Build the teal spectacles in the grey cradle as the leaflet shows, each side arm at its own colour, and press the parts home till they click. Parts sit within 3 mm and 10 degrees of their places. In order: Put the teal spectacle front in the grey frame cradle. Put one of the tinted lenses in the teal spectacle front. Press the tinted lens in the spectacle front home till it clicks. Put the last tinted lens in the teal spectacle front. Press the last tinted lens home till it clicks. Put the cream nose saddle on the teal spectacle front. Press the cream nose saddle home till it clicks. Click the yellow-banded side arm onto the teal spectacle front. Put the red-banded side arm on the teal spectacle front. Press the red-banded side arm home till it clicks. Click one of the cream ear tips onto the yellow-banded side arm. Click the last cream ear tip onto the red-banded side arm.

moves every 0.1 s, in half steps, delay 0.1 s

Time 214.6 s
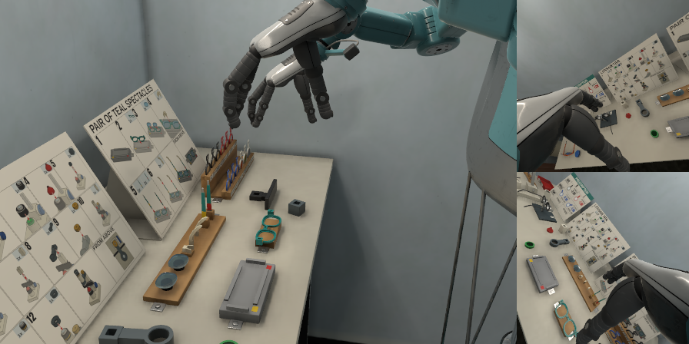C524 R514576490500600500402500480096t515488623i521606624m504606625e598539534 L509544397500600500598500520096t515512623i521394624m504394625e556506333

hold
B503496495
B510486483
B519474468
B527463456
B530458449
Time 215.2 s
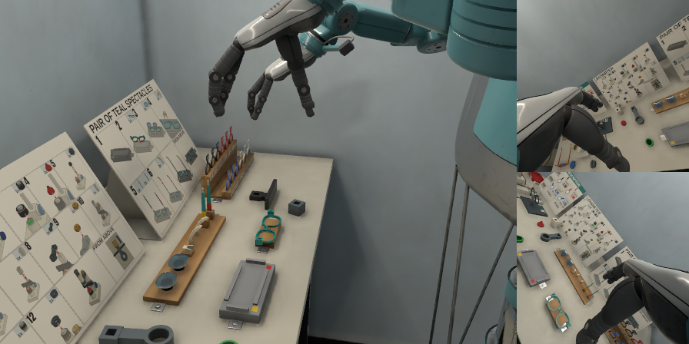C524 R512576507500600500401500489096t515488623i521606624m504606625e600539544 L499544416500600500599500511096t515512623i521394624m504394625e541506348

B529458450
B525464457
B519475469
B509488484
hold
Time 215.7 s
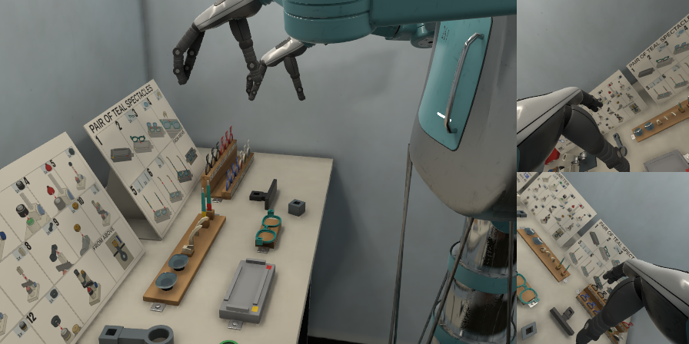C524 R511577538500600500400500503096t515488623i521606624m504606625e604539560 L485545449500600499600500497096t515512623i521394624m504394625e519506374

hold
hold
hold
hold
hold
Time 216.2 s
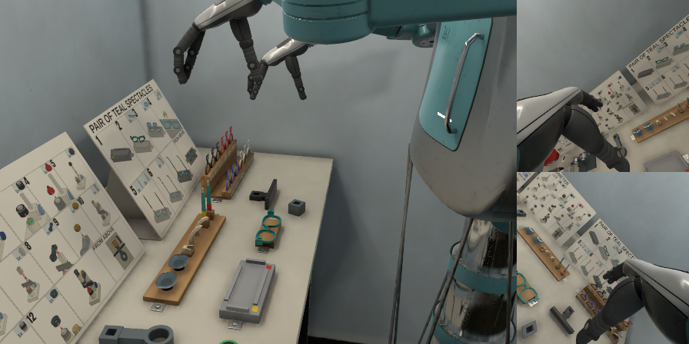C524 R512577537500600500400500503096t515488623i521606624m504606625e604539561 L486545448500600500600500497096t515512623i521394624m504394625e518506375

hold
hold
Ri499500500m500490500
Ri497500500m500466493
Ri495500500m501446471
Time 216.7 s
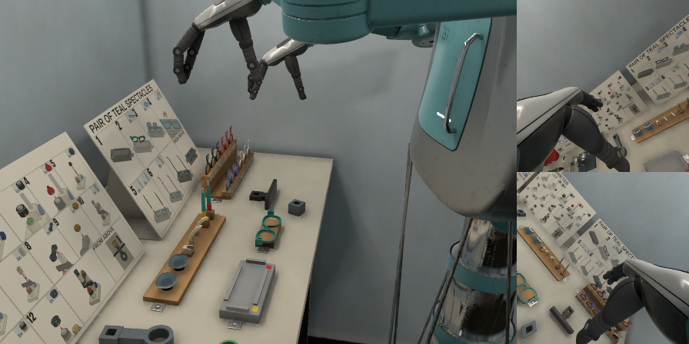C524 R512576537500600500400500503096t515488623i521606624m504599625e604539561 L486544448500600500600500497096t515512623i521394624m504394625e518506375

Ri495500500m502452457
Rm502475463
hold
Rm500497492
Rm500499494
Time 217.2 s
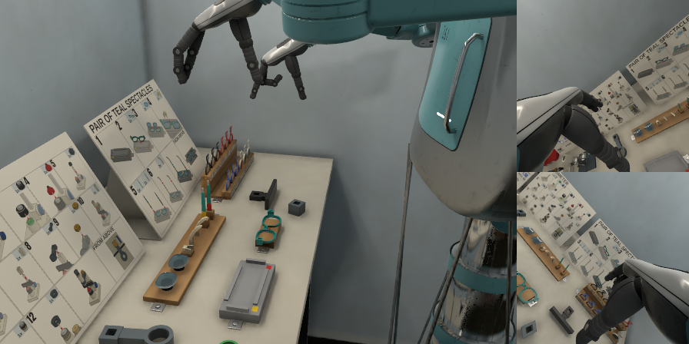C524 R512576537500600500400500503072t515488623i515605624m506544578e604539561 L486544448500600500600500497096t515512623i521394624m504394625e518506375

Rm500500496
hold
hold
R500506493500494500500t500502501i500492502 L498500493
R499512484500484500500t500507502i500487502 L496500482
R498520476500476500500t500512501i500484497 L494500468
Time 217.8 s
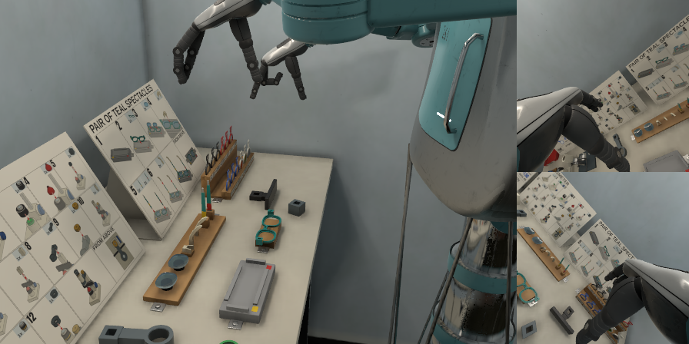C524 R512577536500600500400500501071t515488623i515603624m506543574e604539561 L486544448500600500600500497096t515512623i521394624m504394625e518506374

R496526469500468500500t500512501i500488494 L491500456
R497532465500464500500t500510500i500490487 L487500442
R496532462500462500500i501489486 L485500431
R496532462500460500500t500502497i501490489 L484500419
R496532462499460502500t500505492i500497495 L481500413e521496420
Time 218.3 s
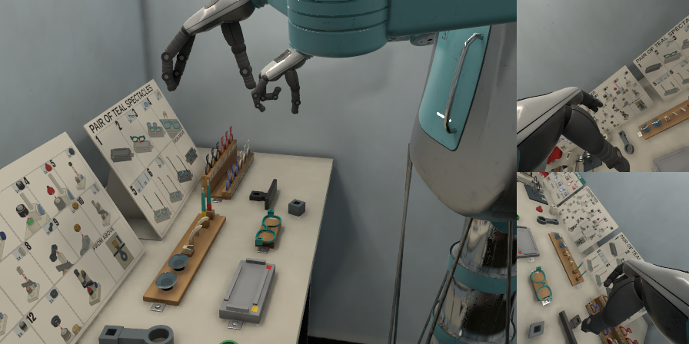C524 R511585527500600501405500469042t515504625i516577610m506544574e600538562 L483544433500600500600500497096t515512623i521394624m504394625e521508358

R498534460497462500500t500510485i500498499 L479500406e527492415
R498534460498462499500t500510484i500498500 L480500401
R496532462500460500500t501510489 L479500399
R496532462500460500500t500500501i501497499 L478500397
R496532462500462500500t500507500i501491497m500500497 L478500397
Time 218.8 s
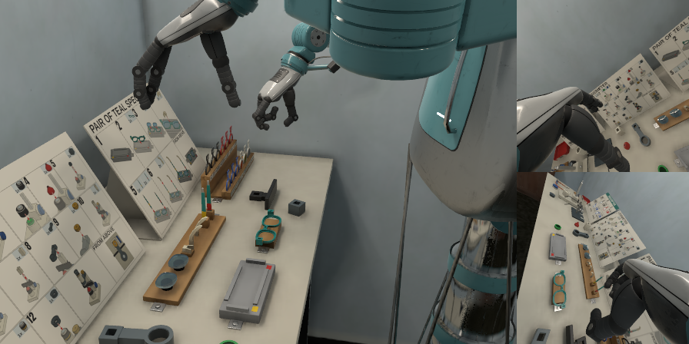C524 R511594517500600500422500437026t516518607i516573608m506543574e593541560 L477544407500600500600500497096t515512623i521394624m504394625e530507336

R498532460499462502500t500502498i500499500m501500500 L479500399
R496532462499460502500t500500496i499503501m500500501 L479500403
R496534462500460500500t500499498 L479500409e543490450
R496534462500462500500t501501500 L483500417
R496532462500462500500t501502500 L484500425
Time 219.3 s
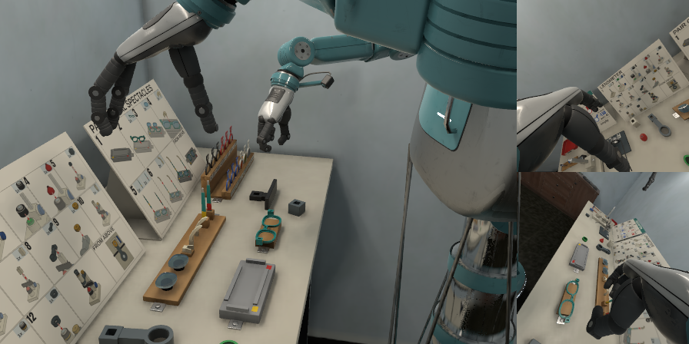C524 R510602507500600500449500414024t516519606i517572607m506544574e584547554 L472544382500600500600500497096t515512623i521394624m504394625e542506322

R498530463500462500500 L486500436
R498528466500464500500 L489500449
R498524473500472500500 L492500464
R497516480500482500500 L494500478
R499508492500492500500 L499500489
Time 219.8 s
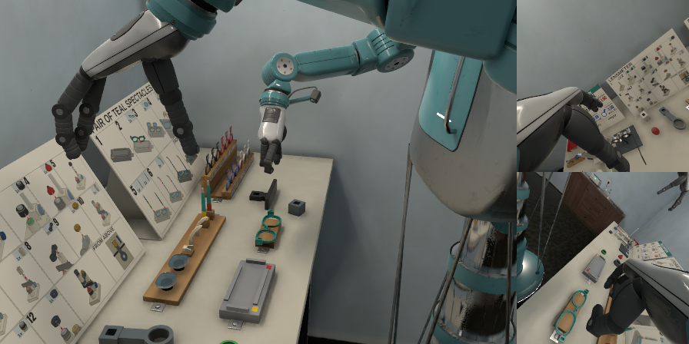C524 R509610498500600500477500403023t517521606i517573607m506544575e576552547 L469544368500600500600500497096t515512623i521394624m504394625e547505317

hold
hold
R500500500
hold
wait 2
Re500510503 L500498500e497504500
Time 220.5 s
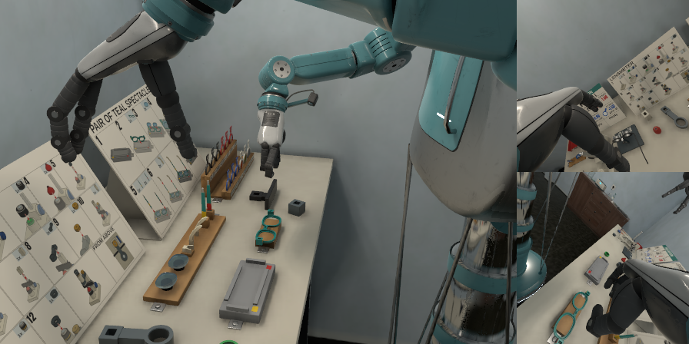C524 R509610497500600500479500402023t517521606i517573607m506544575e576552547 L469544367500600500600500497096t515512623i521394624m504394625e548505317

Re500516507 Le496510499
Re498520509 Le496518499
R499496502e497520510 Le494520501
Re496524512 L500498500e493522500
Re495526514 Le492524501
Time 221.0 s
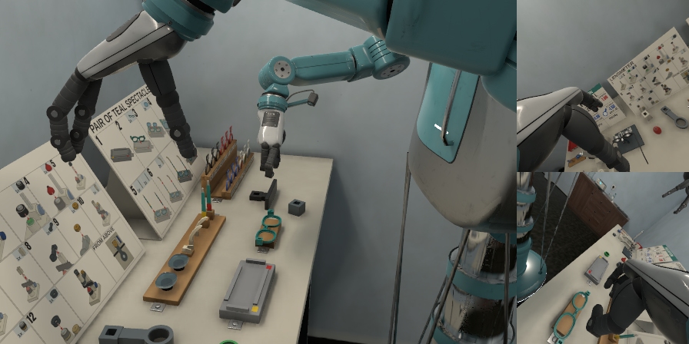C524 R509610498500600500479500402023t517521606i517573607m506544575e576557549 L469544367500600500600500497096t515512623i521394624m504394625e546510317

Re493526515 Le492526501
Re492528514 Le490528503
Re492530514 Le489528501
Re492530514 Le489528501
Re491528511 Le488528503
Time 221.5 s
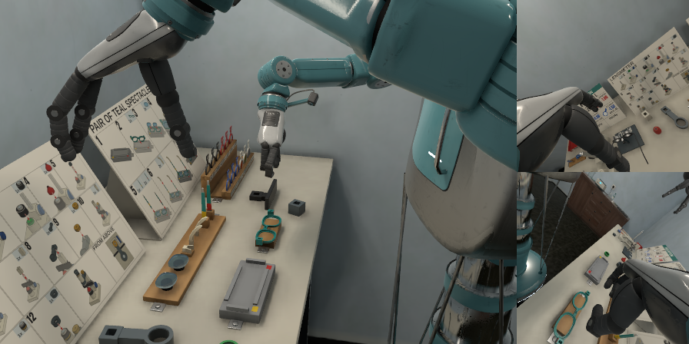C524 R509610497500600500479500402023t517521606i517573607m506544575e574564553 L469544367500600500600500497096t515512623i521394624m504394625e544517317

Re491526511 Le488526503
Re490524510 L500500500e490524503
R500502500e491522508 Le490522503
Re492518507 Le490518503
R500502500e494516505 L500502500e493514502
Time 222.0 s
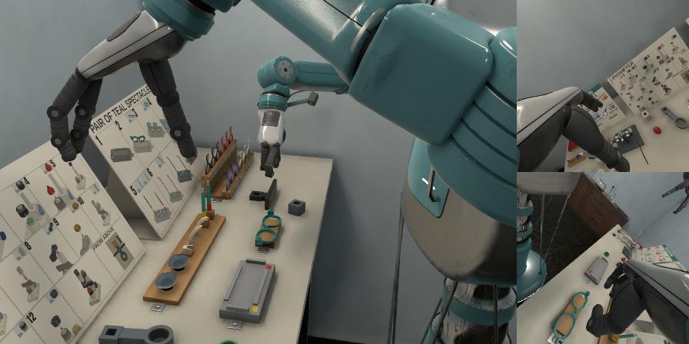C524 R509610498500600500479500402023t517521606i517573607m506544575e572570556 L469544367500600500600500497096t515512623i521394624m504394625e541523318

Re495512504 Le496510502
hold
hold
hold
hold
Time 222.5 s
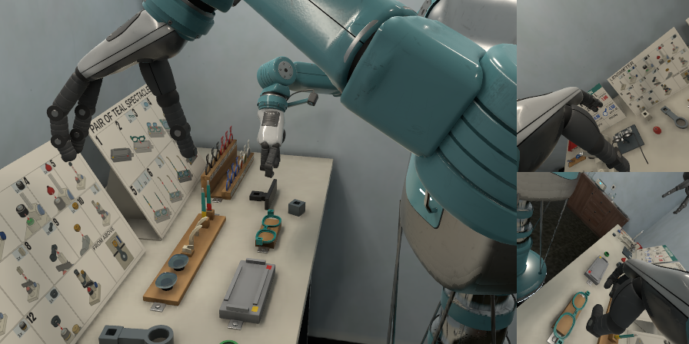C524 R509610498500600500479500402023t517521606i517573607m506544575e572572556 L469544367500600500600500497096t515512623i521394624m504394625e541525318

R498522499
R497544498
R495570494500498500500
R492588491
R490594493
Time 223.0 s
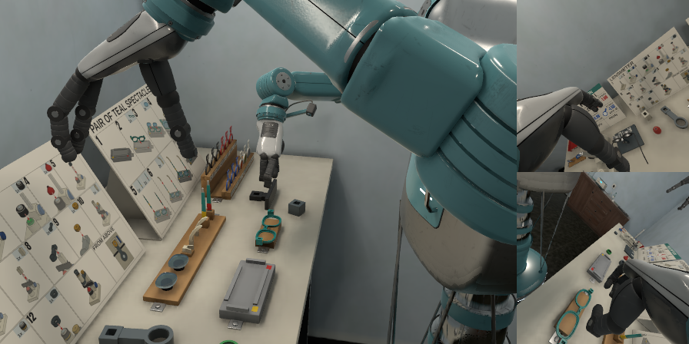C524 R508619497500600500480500402023t517521606i517573607m506544575e573575554 L469544367500600500600500497096t515512623i521394624m504394625e541525318

R494590495
R495572496
R497552498
R500528497
hold
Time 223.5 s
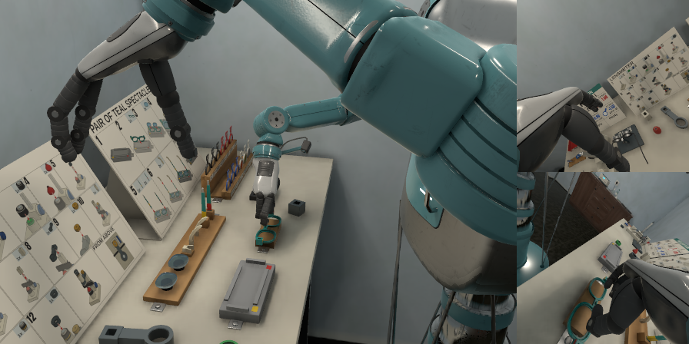C524 R507640496500600500480500402023t517521606i517573607m506544575e573583547 L469544367500600500600500497096t515512623i521394624m504394625e541525318

hold
hold
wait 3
R499502502
R498508503
R498512503
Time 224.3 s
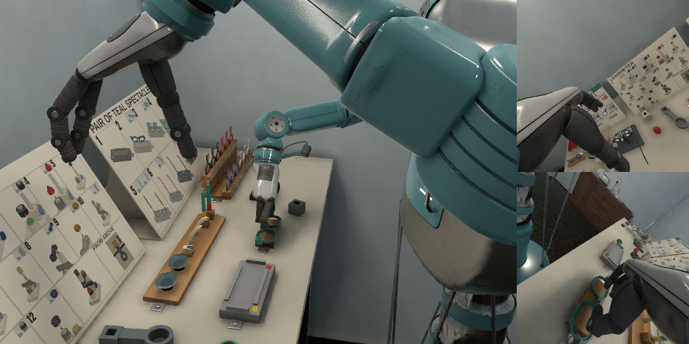C524 R507641496500600500480500402023t517521606i517573607m506544575e573583547 L469544367500600500600500497096t515512623i521394624m504394625e541525318

R499512502
R500510500
R500512500
R500512500
R500512500
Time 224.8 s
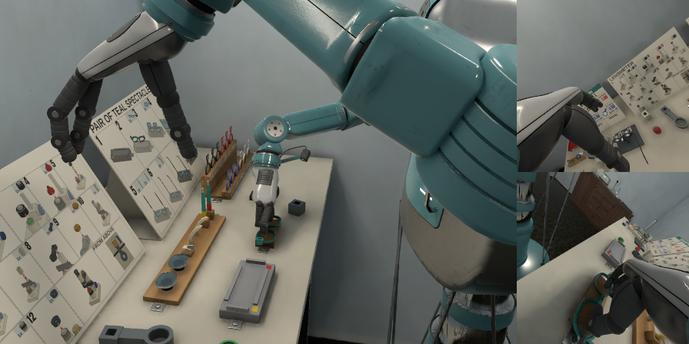C524 R506644496500600500480500402023t517521606i517573607m506544575e573583546 L469544367500600500600500497096t515512623i521394624m504394625e541525318

R500512500
R500512500
R500508500
R500500500i500500501
hold
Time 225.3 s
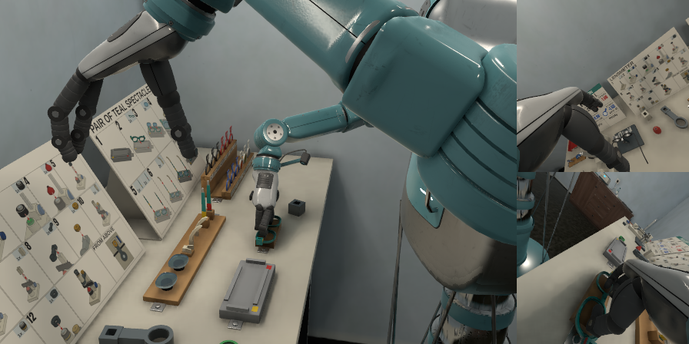C524 R506645496500600500480500402023t517521606i517572607m506544575e573584545 L469544367500600500600500497096t515512623i521394624m504394625e541525318

Rt500501500
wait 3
Rt500505500i500495500
hold
Ri501495500
Ri501495500
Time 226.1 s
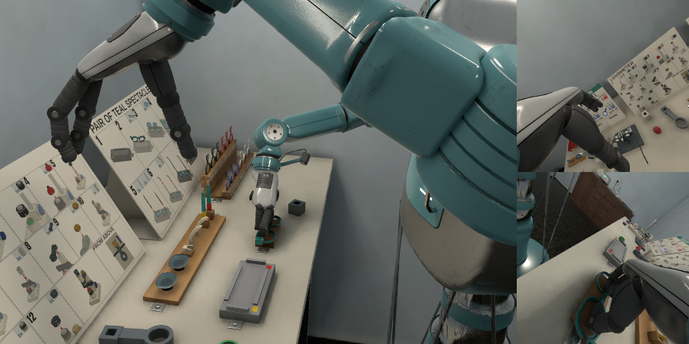C524 R506645496500600500480500402016t517525606i517568607m506544575e573584545 L469544367500600500600500497096t515512623i521394624m504394625e541525318

Rt501501500
Rt501502500i500495500
Rt500499500i500499500
Rt500502499i500498499m500500498
Rt500504498i501496498m500500497
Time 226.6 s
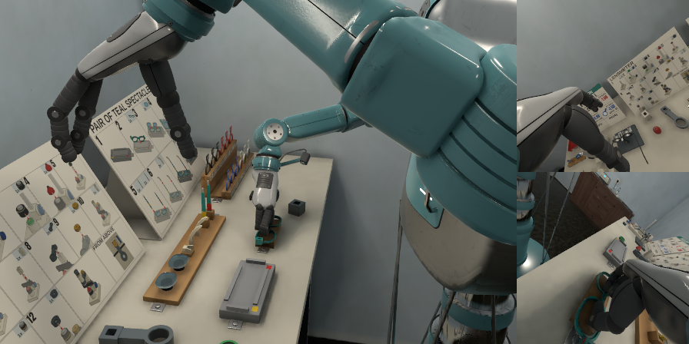C524 R506645496500600500480500402013t517526607i518564608m506544575e573584545 L469544367500600500600500497096t515512623i521394624m504394625e541525318

Rt500505498m500500497
R500502500t500506498i501493498m500500497
Rm500500497
Rm500500497
Rm500500497
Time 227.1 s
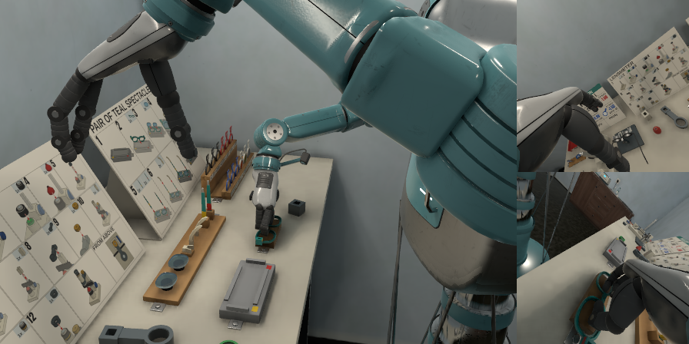C524 R506645496500600500480500402013t517527607i518565608m506544569e573584546 L469544367500600500600500497096t515512623i521394624m504394625e541525318

hold
Rm500500497
R500504500501500498500
Rm500500497
hold
R500502500
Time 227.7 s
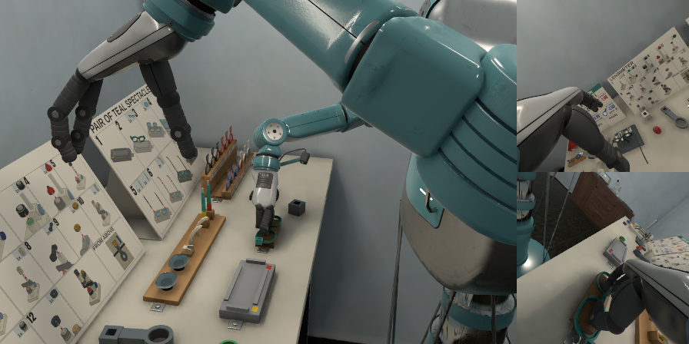C524 R506645496500600500480500402013t517527607i518565608m506544564e572584545 L469544367500600500600500497096t515512623i521394624m504394625e541525318

R500496500m500501499
R500486500
R500468500
R500458497
R496460482
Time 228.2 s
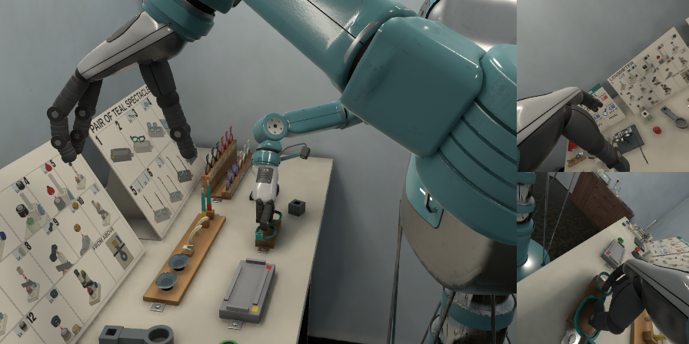C524 R506641496500600500480500402013t517527607i518565608m506545563e572583547 L469544367500600500600500497096t515512623i521394624m504394625e541525318

R492470461
R485486431
R481498407
R477504392
R478506387
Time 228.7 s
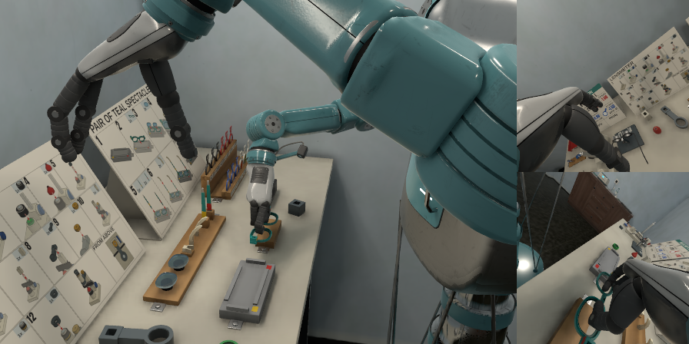C524 R503636480501600500480501402013t517527607i518565608m506545563e567585541 L469544367500600500600500497096t515512623i521394624m504394625e541525318

R478506387
R477506389
R477508395
R480512404
R487516432
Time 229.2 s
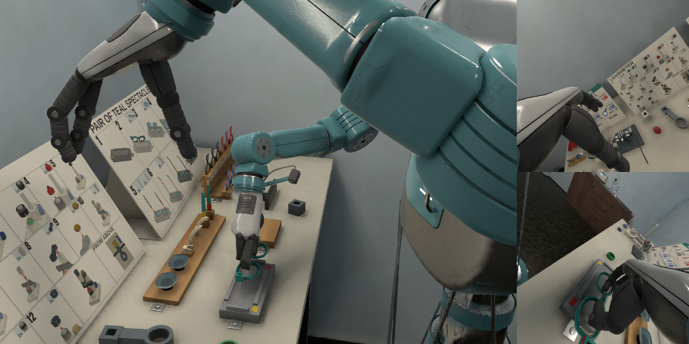C524 R497639449501600500480501402013t517527607i518565608m506545563e553591517 L469544367500600500600500497096t515512623i521394624m504394625e541525318

R494522462
R497516485
Rt501504499i501496499
Rt500503499i500497499
Rt500500502i500499502m500499511
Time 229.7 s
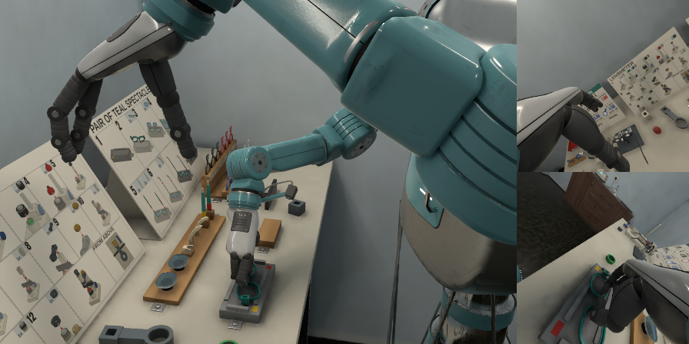C524 R496642443501600500480500402002t518534605i519557606m506545563e552592513 L469544367500600500600500497096t515512623i521394624m504394625e541525318

Rt500502502i500498503
Rt500503502i500497502
R500500500t500504500i500495500
Rt500504500i501495500
Rt500497500i499506500
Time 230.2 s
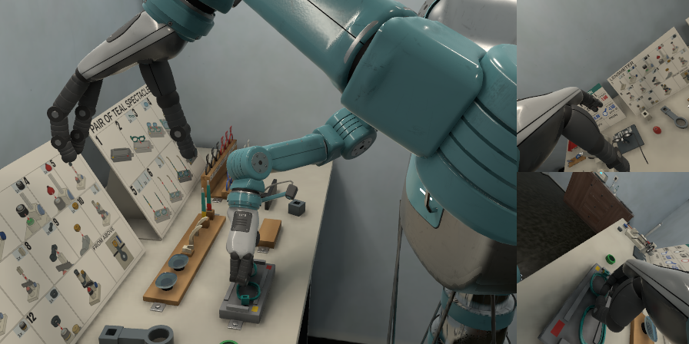C524 R496642443501600500480500402000t518537607i519553608m506543574e552592513 L469544367500600500600500497096t515512623i521394624m504394625e541525318

R500498500500494500500t500491501i499513499
R499498502500488500500t499487500i497518499
R499496504500480500500t499488500i498514500
R499496504499474502500t499492500
R499494504499472502500t500496500
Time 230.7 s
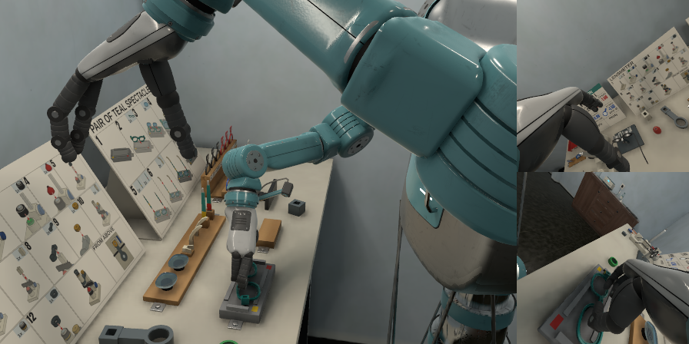C524 R496641444500600500491500400019t517524607i517571608m506544574e550591513 L469544367500600500600500497096t515512623i521394624m504394625e541525318

R499494504500474500500
R499496504500480500500
R500498503500486500500
R500498500500492500500
hold
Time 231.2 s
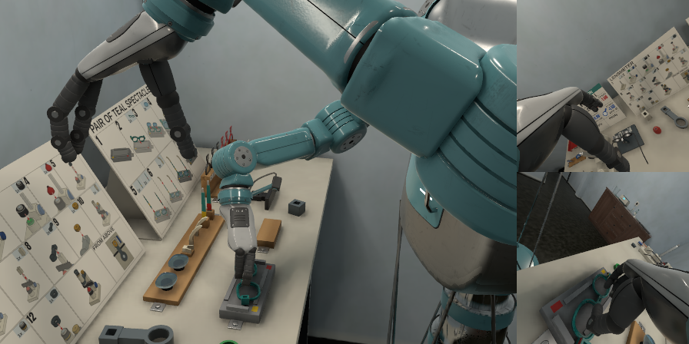C524 R495640445500600500509500400022t517522607i517573608m506544574e546588512 L469544367500600500600500497096t515512623i521394624m504394625e541525318

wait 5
R500502500
R500506500499500502500
R500510500
R502512501
R500512500
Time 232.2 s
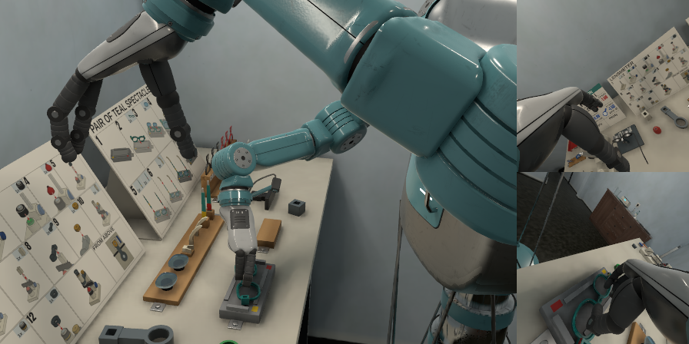C524 R495641445499600499510499400022t517522607i517573608m506544574e546588511 L469544367500600500600500497096t515512623i521394624m504394625e541525318

R500512500502500501500
R500512500
hold
hold
hold
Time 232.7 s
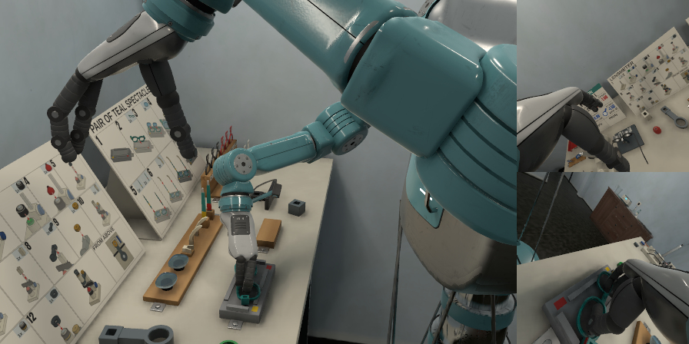C524 R495644445499600500510500400022t517522607i517573608m506544574e547588511 L469544367500600500600500497096t515512623i521394624m504394625e541525318

Rt500504500i501497500
Rt500505500i501495500
Ri500495500
Ri500495500
Ri500495500
Rt500501500i501495500
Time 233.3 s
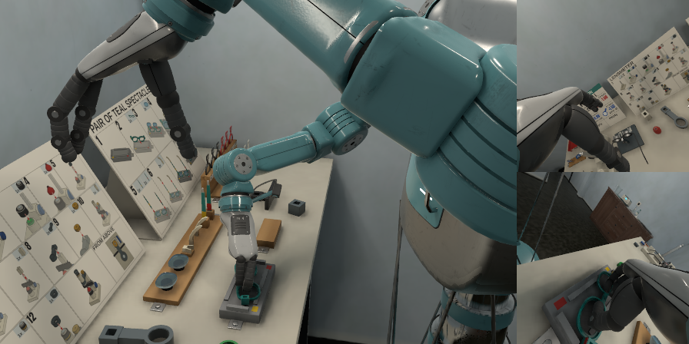C524 R495644445499600500510500400014t517527607i517566608m506544574e547588511 L469544367500600500600500497096t515512623i521394624m504394625e541525318

Rt500503500i500495500
Rt500500499i500499499
Rt500502498i500497498m500500498
Rt500505497i501495497m500500497
Rm500500497
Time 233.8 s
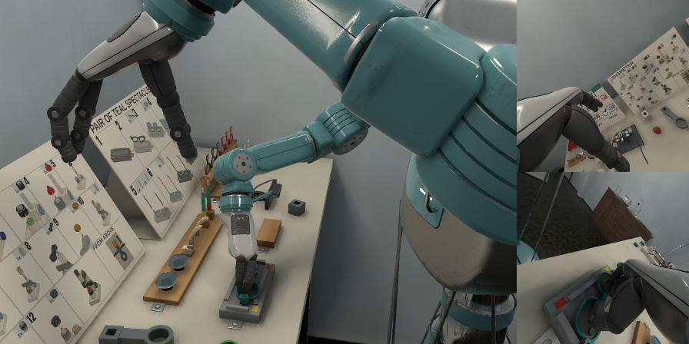C524 R495644445499600500510500400012t517527607i518564608m506544573e547588511 L469544367500600500600500497096t515512623i521394624m504394625e541525318

Rt500506498i501493497m500500497
Rm500500497
Rm500500497
hold
Rm500500497
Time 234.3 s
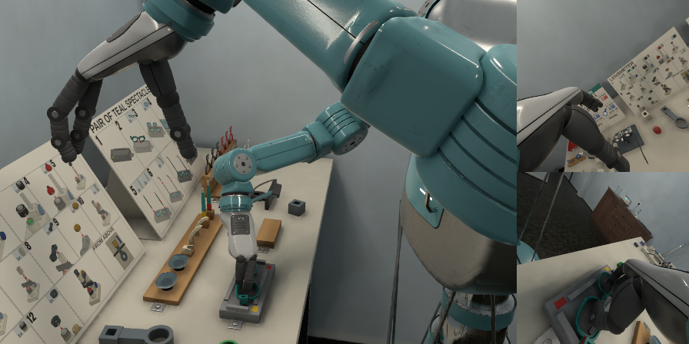C524 R495644445499600500510500400012t517528607i517565608m506544568e546588511 L469544367500600500600500497096t515512623i521394624m504394625e541525318

R500498500500502500500
R501494498500506500500m500500497
R500492497500512500500
R501492496498520499500m500501498
R501494496498528499500
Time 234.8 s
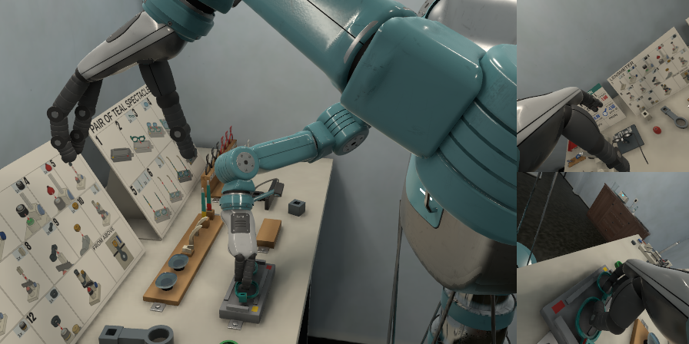C524 R495643444499600500504500400012t516527607i517565608m506544564e547589511 L469545367500600500600500497096t515512623i521394624m504394625e541525318

R502496494500532500500
R501498496500528500500
R501498496501520498500
R500498497500512500500
R501500498500506500500
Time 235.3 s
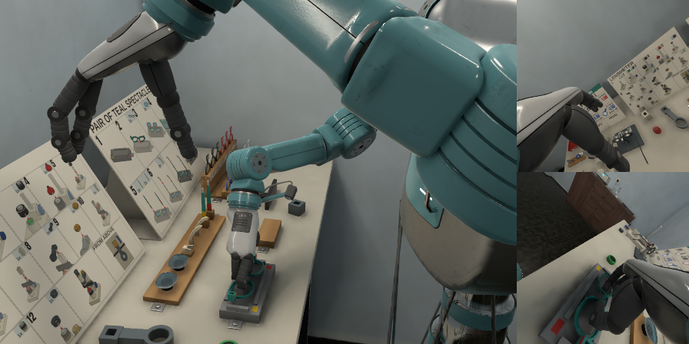C524 R496642443500600500481500402012t517527607i518564608m506545563e552591513 L469544367500600500600500497096t515512623i521394624m504394625e541525318

hold
hold
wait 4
R497502500500496503500
R497504500502494504500
R498506499
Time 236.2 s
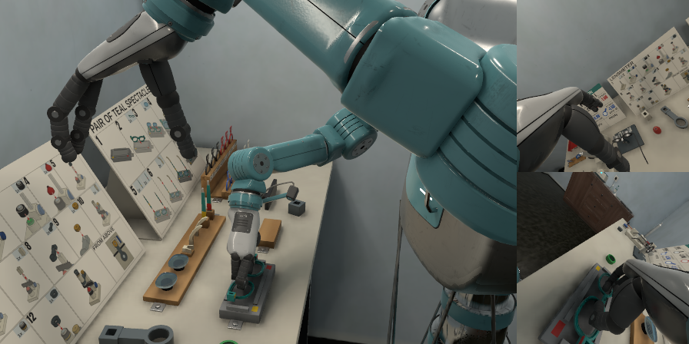C524 R495642443498600501481500402012t517527607i518564608m506545563e552592513 L469544367500600500600500497096t515512623i521394624m504394625e541525318

R500508500502498501500
R500510500
R500510500
R500512500
R500498500
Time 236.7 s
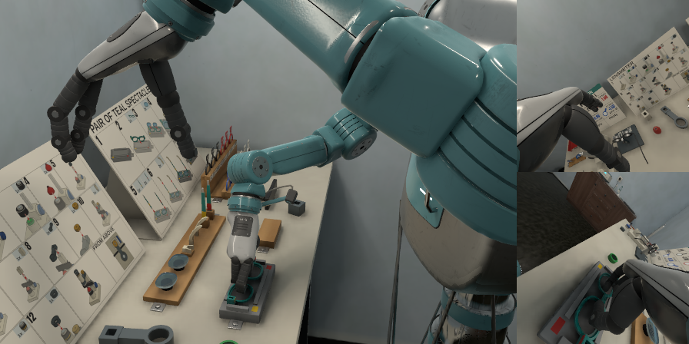C524 R495644443497600501483501402012t517528607i518564608m506545563e552592512 L469544367500600500600500497096t515512623i521394624m504394625e541525318

Rt501504498i501495499
Rt501503498m500500501
R500498500m500500502
hold
Rm500499502
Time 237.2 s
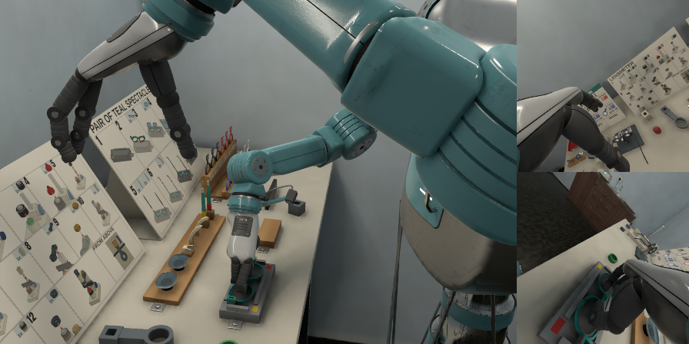C524 R495644443498600501483501402012t518527607i518564608m506545564e552592512 L469545367500600500600500497096t515512623i521394624m504394625e541525318

hold
R500502500
R501504498
hold
R501504498
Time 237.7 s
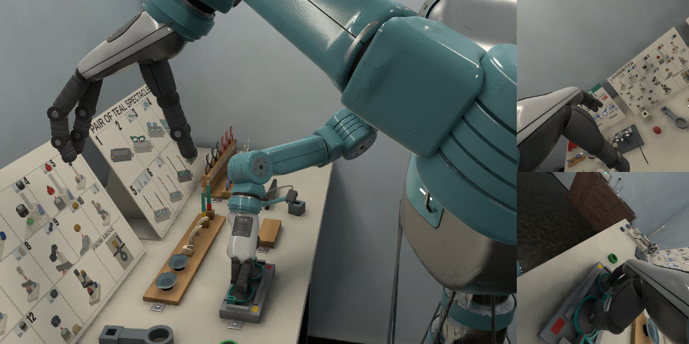C524 R495644443498600501483501402012t518527607i518564608m506544566e552592512 L469544367500600500600500497096t515512623i521394624m504394625e541525318

hold
hold
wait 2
R502502501
hold
R499502502
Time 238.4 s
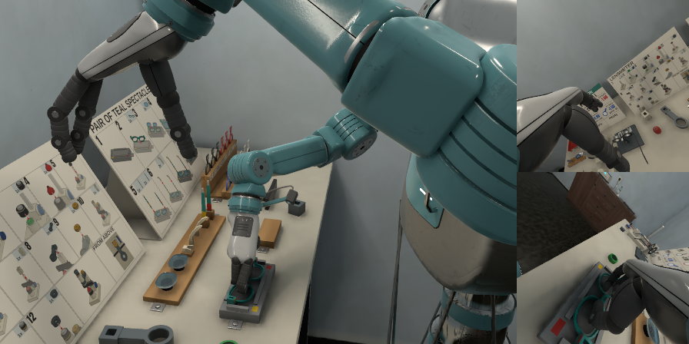C524 R495644443498600501483501402012t518527607i518564608m506544566e552592512 L469544367500600500600500497096t515512623i521394624m504394625e541525318

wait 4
R500502503
hold
hold
R502502501
hold
hold
R500502503500498500500
R502500501500496500500
R502498501500492500500
R502498501500488500500
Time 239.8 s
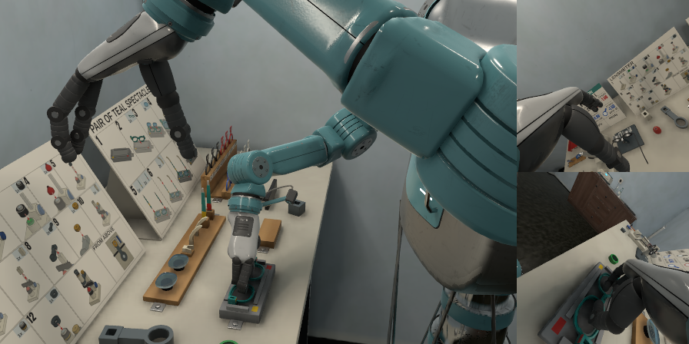C524 R496644443498600501485501401012t518528607i518564608m506544566e552592513 L469545367500600500600500497096t515512623i521394624m504394625e541525318

R500502500498488499500m500500501
R500506500
R500508500500498500500
R500510500m500500499
R500500500500500500500
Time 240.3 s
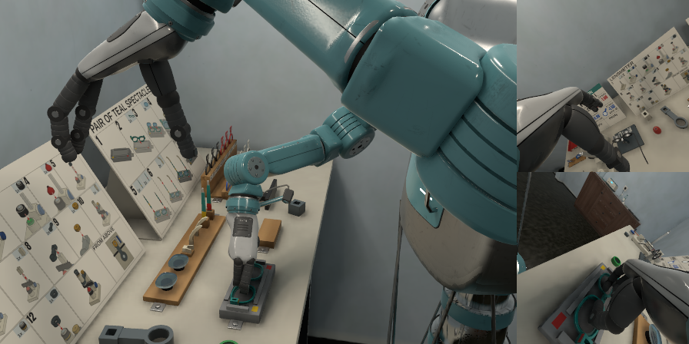C524 R496644443498600500491500400012t518528607i518564608m506544567e551591512 L469544367500600500600500497096t515512623i521394624m504394625e541525318

Rm500501499
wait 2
R500500500
hold
Rt499502498i500496498
Rt499502499
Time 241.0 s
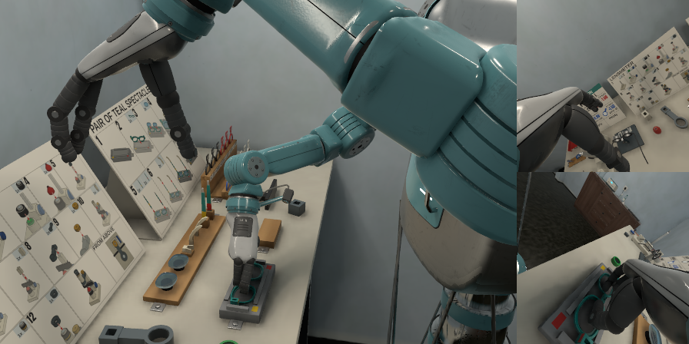C524 R496644443498600500491500400012t518528607i518564608m506545566e551591512 L469544367500600500600500497096t515512623i521394624m504394625e541525318

R498502499500498500500m500499501
hold
hold
R501500498
hold
hold
